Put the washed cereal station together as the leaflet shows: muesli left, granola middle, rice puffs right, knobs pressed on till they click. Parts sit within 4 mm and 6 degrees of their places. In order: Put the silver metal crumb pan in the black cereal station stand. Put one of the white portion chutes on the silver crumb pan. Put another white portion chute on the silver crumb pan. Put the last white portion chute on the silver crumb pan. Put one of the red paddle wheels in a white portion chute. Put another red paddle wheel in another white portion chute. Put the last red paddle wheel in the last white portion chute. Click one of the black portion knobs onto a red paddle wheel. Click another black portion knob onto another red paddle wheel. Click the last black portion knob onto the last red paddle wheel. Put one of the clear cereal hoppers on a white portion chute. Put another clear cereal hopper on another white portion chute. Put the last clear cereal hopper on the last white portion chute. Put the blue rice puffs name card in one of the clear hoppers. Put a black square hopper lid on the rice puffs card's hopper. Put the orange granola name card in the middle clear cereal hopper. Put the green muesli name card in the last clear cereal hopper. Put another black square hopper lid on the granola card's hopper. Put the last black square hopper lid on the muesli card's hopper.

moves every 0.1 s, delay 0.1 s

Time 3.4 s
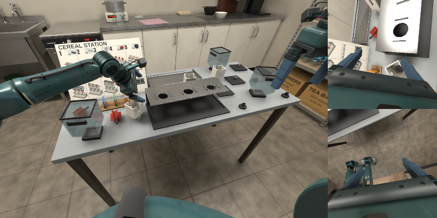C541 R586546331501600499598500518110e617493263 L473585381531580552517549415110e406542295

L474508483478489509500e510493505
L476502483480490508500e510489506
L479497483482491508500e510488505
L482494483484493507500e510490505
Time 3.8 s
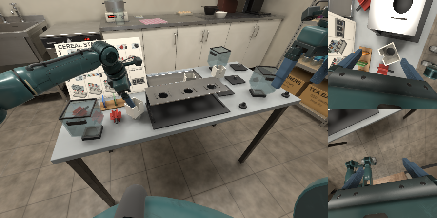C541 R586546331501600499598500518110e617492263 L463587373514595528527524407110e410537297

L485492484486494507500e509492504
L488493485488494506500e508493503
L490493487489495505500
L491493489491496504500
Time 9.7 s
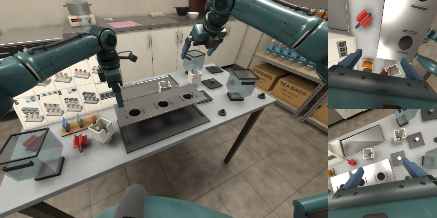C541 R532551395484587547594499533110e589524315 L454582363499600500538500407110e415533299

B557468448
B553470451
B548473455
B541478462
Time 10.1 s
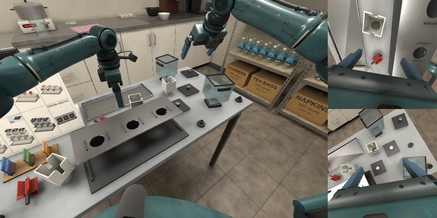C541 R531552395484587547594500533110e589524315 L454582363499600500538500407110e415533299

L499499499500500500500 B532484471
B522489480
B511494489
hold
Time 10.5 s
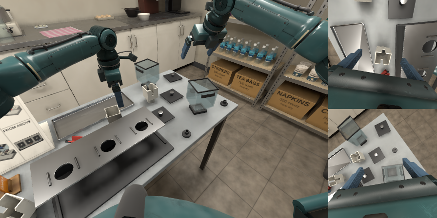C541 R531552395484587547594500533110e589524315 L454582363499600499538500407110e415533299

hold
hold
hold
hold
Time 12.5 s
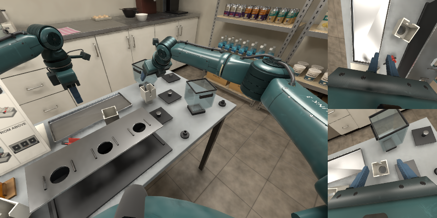C541 R481582403465578552582499557080e558539325 L419579355500600500564500423021e392533286

R494508501
hold
hold
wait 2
R498507500 L500507500499499500500
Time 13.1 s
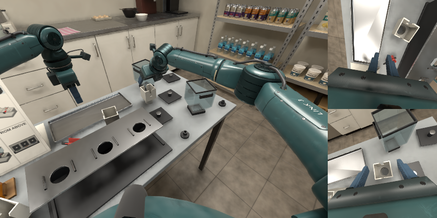C541 R478585403464577553582499558080e555542325 L419579355500600500564500423021e392532286

R496515500501500499500 L499516500
R496522500 L498530500
R497525500500501499500 L497538499500499500500
R499525500 L497543499
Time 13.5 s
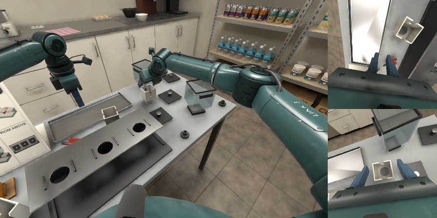C541 R477590403464576554582497558080e554544324 L418586355500600499564499424021e392536286

R500522500 L497544500500499500500e499515497
R500516500 L498544500500499500500e501517498
R500511500500500500477 L498541500e502516499
L498535499500499500500
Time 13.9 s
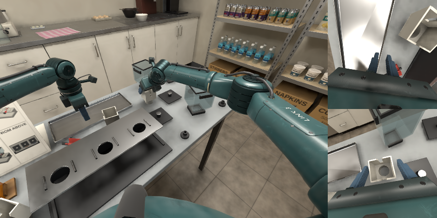C541 R477600403465577554582497557080e552549324 L417604355500600498566499425021e391544285

R500502500 L499527499
L500518500
L500511500
L500505500
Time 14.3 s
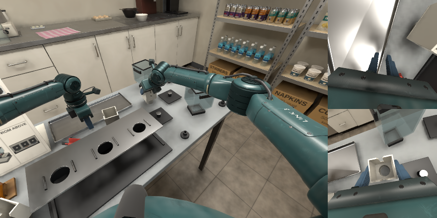C541 R477601404465577554582497557061e552549324 L417616355500600498566499425021e393549285

hold
hold
L500503500500500500479
hold
hold
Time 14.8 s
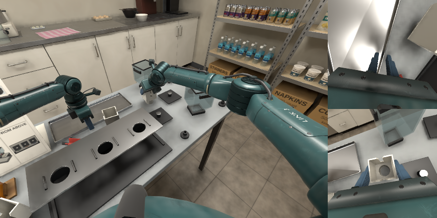C541 R477601404465577554582497557061e552550324 L416617355500600499566500425020e392549285

hold
hold
hold
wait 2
R500496500 L499499500
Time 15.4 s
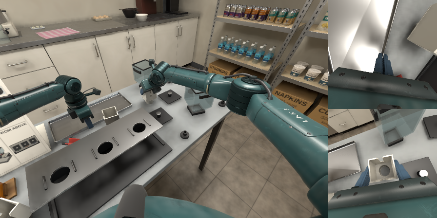C541 R477601404465577554582497557061e551549324 L417617355500600499566499425002e392549285

R500491500 L500493500
R500481500 L501479500
R499471499e503483502 L504464501
R499459499e504476502 L508451501
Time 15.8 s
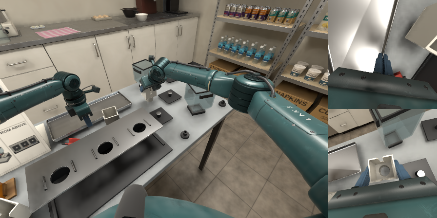C541 R477595403465577554582497557061e552548324 L417612355500600498566499425002e392548285

R499451499 L511443499
R499452499 L517441492e497474500
R499456499e499486500 L522443483e494474496
R499467499e500485499 L525451471e489478489
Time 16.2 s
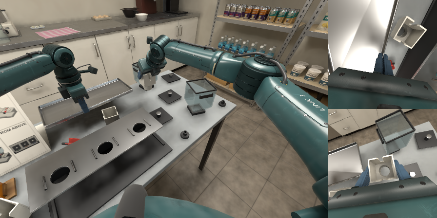C541 R476576403465577554582497557061e553538325 L423589352500600498566499425002e391539285

R500480500 L523460461501500499500e483484483
R499488500 L512467453502501497500
L498472450503501496500
L480475451504500495500
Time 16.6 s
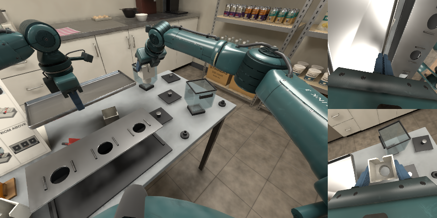C541 R476568403466577554582497557061e553533325 L430573336502600500566499425002e385531279

L468477454505500495500
L463480460505500494500
L465483467505500495500
L474488476504500496500
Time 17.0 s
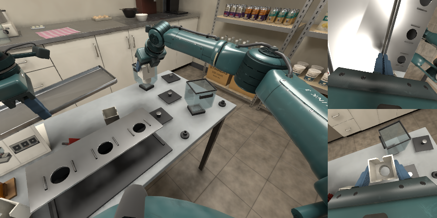C541 R476568403466577554582497557061e553533325 L417564318510599507566498425002e371531258

L483492485503500498500
L492496493
L497498498
hold
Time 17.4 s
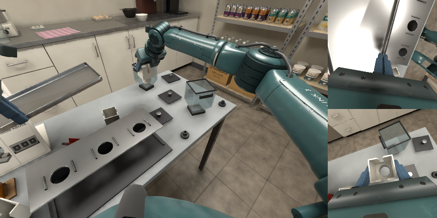C541 R476568403466577554582497557061e553533325 L411561312513599509566499425002e367532246

hold
B498502503
B495508512
L499499500502500500500 B490515524
B485522535
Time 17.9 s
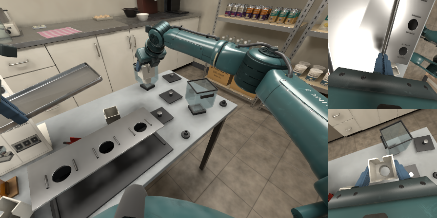C541 R476568403465577554582497557061e552533324 L411561312512599509566499425002e366532246

R499499499 B481528544
B479532549
B479532550
B479530548
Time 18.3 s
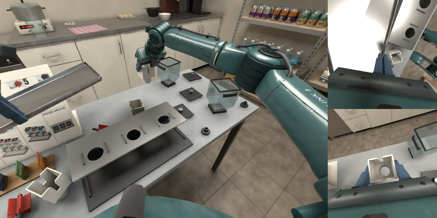C541 R476568403466577554582497557061e553533325 L411561312513599510566499425002e367532246

B482526542
B486521534
R501500500500499501500 B491514523
B496506510
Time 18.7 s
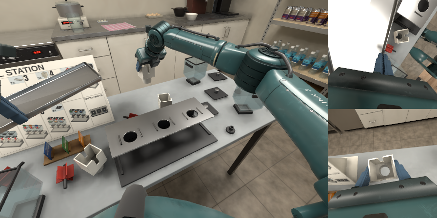C541 R476568403466577554582497557061e553533325 L411561312513599510566499425002e367532246

hold
hold
hold
hold
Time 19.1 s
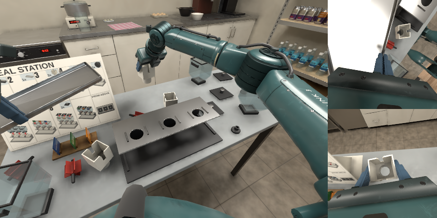C541 R476568403465577554582498557061e553533325 L411561312513599510566499425002e367532246

hold
hold
R505495496 L508500500
R510489490 L517503501501501501500
R520481483 L532506502500503502500
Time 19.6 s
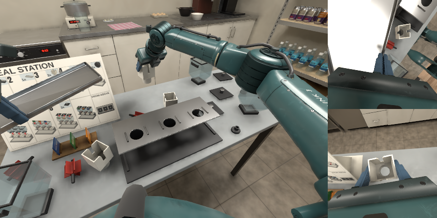C541 R477568402465577554582498557061e554533325 L412561312513599510566499425002e367532247

R527474475 L545509504500504502500
R534466469 L557511505500504502500
R539462464 L564513505500504502500e525496548
R542460461e549481483 L569514505500505502500e531496552
